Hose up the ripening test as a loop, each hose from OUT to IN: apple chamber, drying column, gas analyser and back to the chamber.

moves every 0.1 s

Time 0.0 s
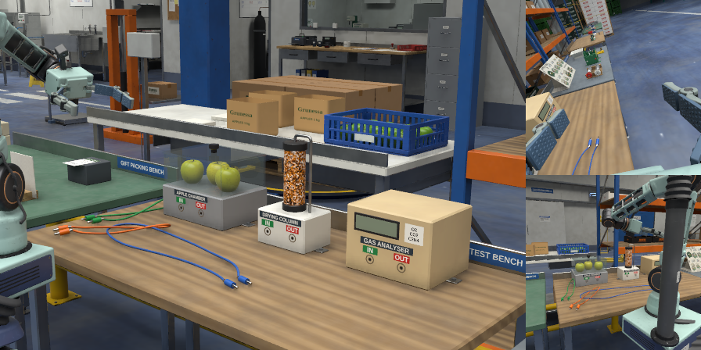C513 R408559665570529434431502428138e345511629

hold
hold
Re505500499
hold
Re507500499
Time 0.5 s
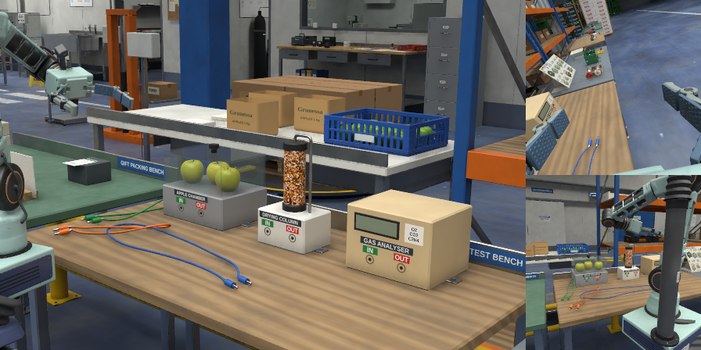C513 R408559665570529435431502428138e347511629

hold
hold
hold
hold
B500501498
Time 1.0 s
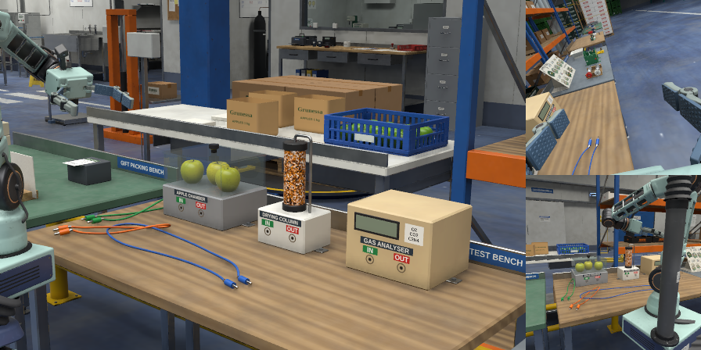C513 R408559665570529434431502428138e348511629

B501503486
B503507469
B504510453
B505512443
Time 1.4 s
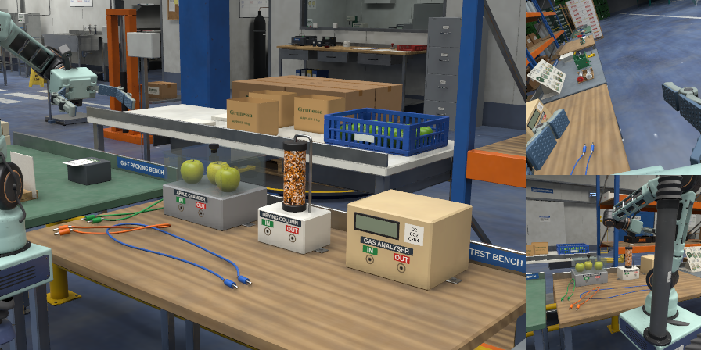C513 R409559661562529427424502435138e346511630

B505513443
B505511451
B503508465
B501503485
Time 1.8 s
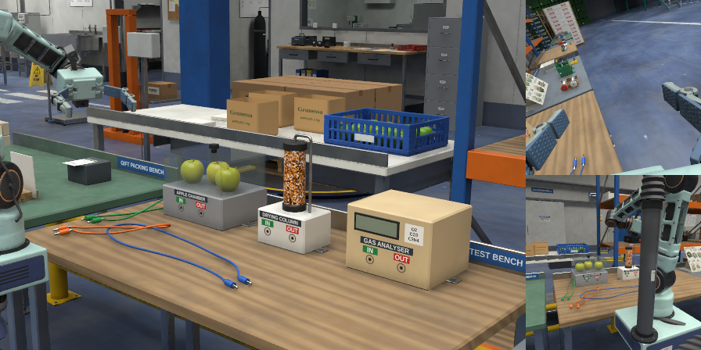C513 R409559656552529420416502446138e342511635

hold
hold
hold
hold
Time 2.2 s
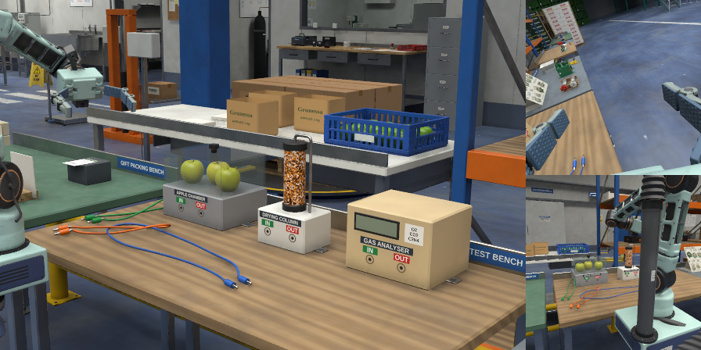C513 R409559656552529420416502446138e342511635

R500505512500499507460
R501511525499498514460
R501517537499496518460
R501521542500495521460
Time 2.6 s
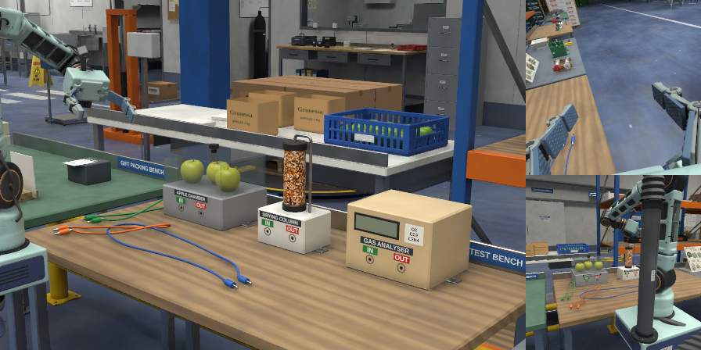C513 R409565668548539422420484442109e345510643

R499524547500494524460
R497527552500492525460
R495528553501491525460
R494530551502491524460
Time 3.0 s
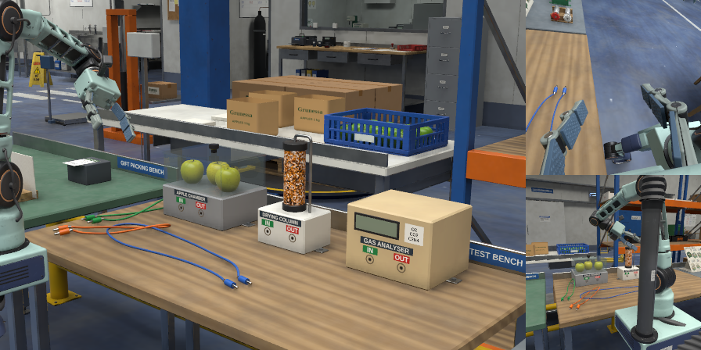C513 R408576690539556427438456434082e351511661

R494531551503491523460
R492532552503490523460
R490531550504490522470
R489532551504490522500
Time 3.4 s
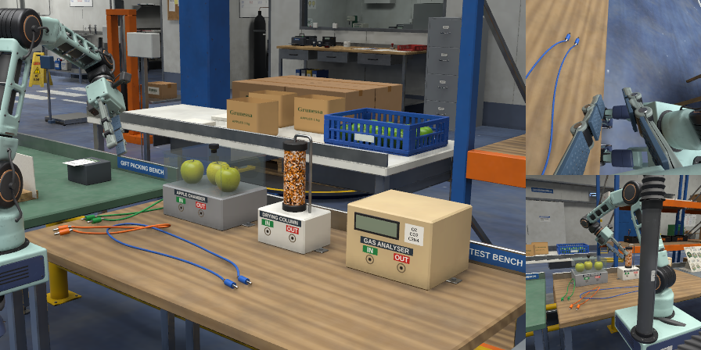C513 R404590713527570434466443425031e357516677

R488532550505489521500
R487533549506489520500
R485533549506489520500
R485533549506489519500
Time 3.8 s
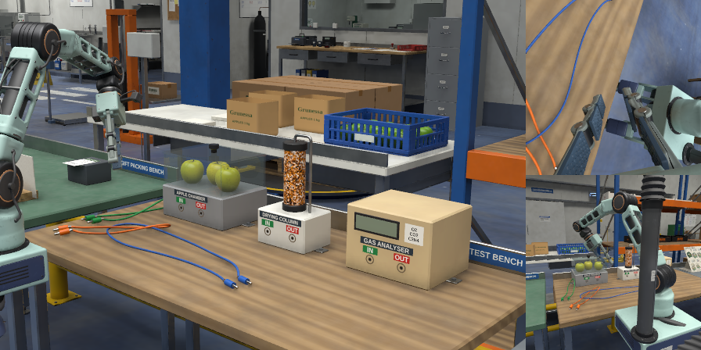C513 R398605735514580442497442419031e363524692

R484533548507489518500
R483533546508488518500
R481534546509488519500
R480535547509488518500
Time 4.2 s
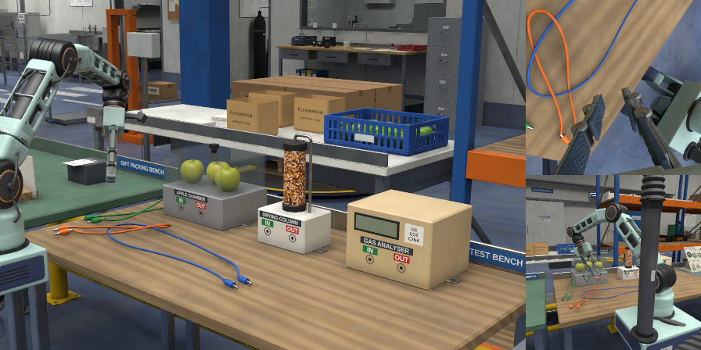C513 R390619755500588453527455415031e369535704

R480535547510488517500
R479533546510488517500
R477530547511487518500
R475528547512487517500
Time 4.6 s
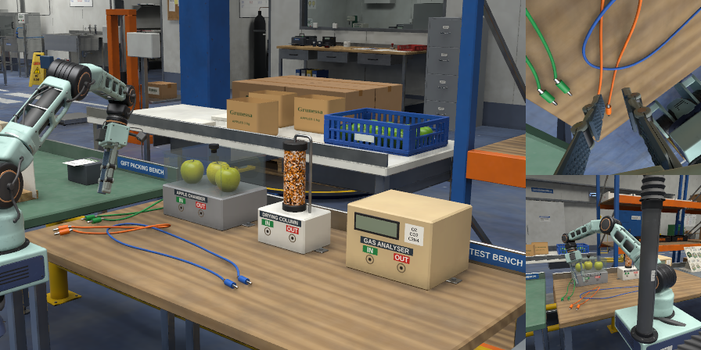C513 R381633776485592464552477418031e375549715

R478526539512489514500
R481525532511491512500
R486523524508493509500
R490520517506495507500
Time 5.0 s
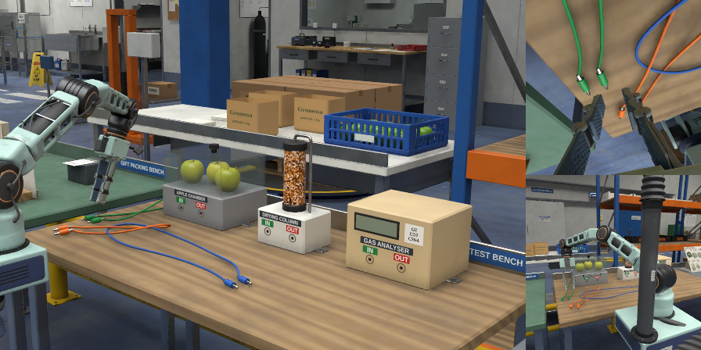C513 R373644788474593473565497424031e377561722

R495512510504497504500
R499504503
hold
hold
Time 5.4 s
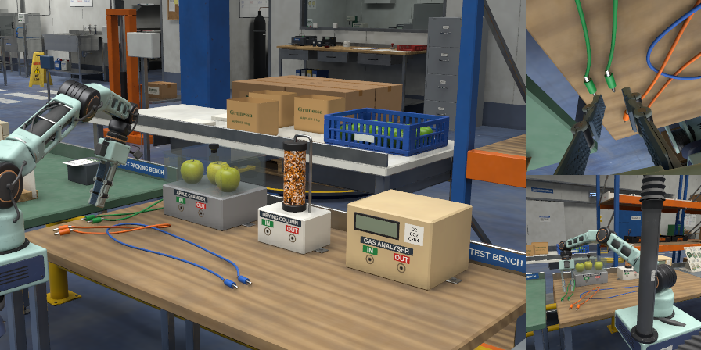C513 R372646790472593475566500425031e378563723

hold
R500502501
R500505501
R500506501
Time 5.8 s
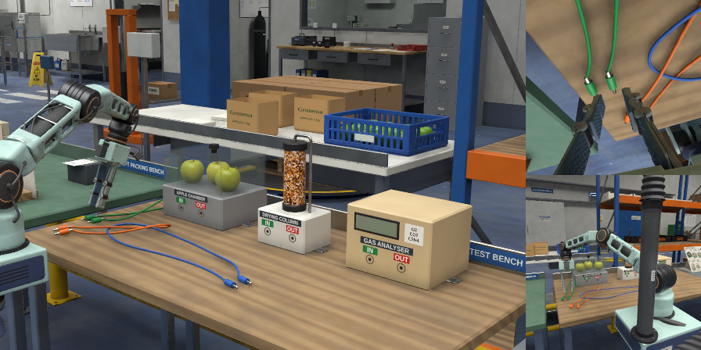C513 R372647790472593475566500425031e378564723

R501505500499500501500
R501505500
R500506500
R500505501
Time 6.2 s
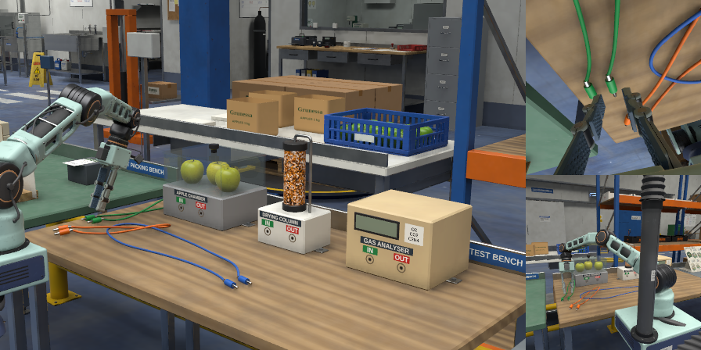C513 R373650790471592474566500425031e378566724

R500505501499499501500
R500505501
R500506500
R500505500
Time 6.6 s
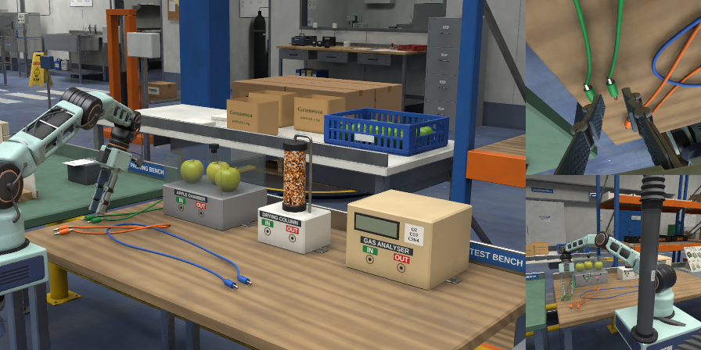C513 R373652790470592473567500426031e378569725

R501505500500500501500
R500505501
R500506500
R500506500499500500500
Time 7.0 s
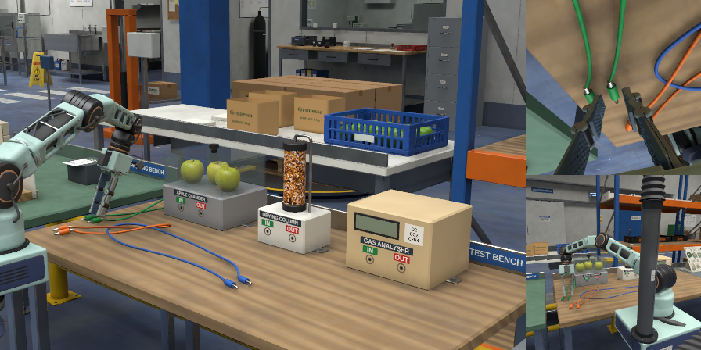C513 R373654791469591473567500426031e379570725

R501506500
R500505501
R500505500
R500505500
